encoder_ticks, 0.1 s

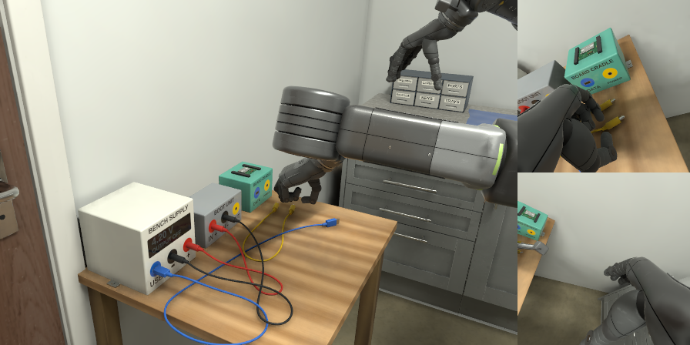R joints 127 29 -80 112 -94 98 -98, 433 -57 304, 0 0 -100, 100 0 0, 96, tips 15 -12 123, 21 106 124, 4 106 125, -13 107 122, -28 104 102. L joints 108 39 -115 109 53 -75 116, 547 184 27, 7 -11 -99, -83 -55 1, 9, tips 18 -30 107, 18 -64 108, 6 -44 75, -10 -41 66, -21 -39 60. Torso joints 208. Base. Camera -91 867 501, 69 -61 -39, -66 -75 1
3493,2381,1133,3323,981,3163,932,96,15,-12,123,21,106,124,4,106,125,-13,107,122,-28,104,102,3276,2493,741,3287,2653,1194,3364,9,18,-30,107,18,-64,108,6,-44,75,-10,-41,66,-21,-39,60,208,0,0,2048

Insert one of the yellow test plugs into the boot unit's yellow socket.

3492,2382,1133,3324,982,3163,933,96,15,-12,123,21,106,124,4,106,125,-13,107,122,-28,104,102,3265,2486,744,3259,2649,1201,3365,9,18,-30,107,18,-64,108,6,-44,75,-10,-41,67,-21,-39,59,208,0,0,2048
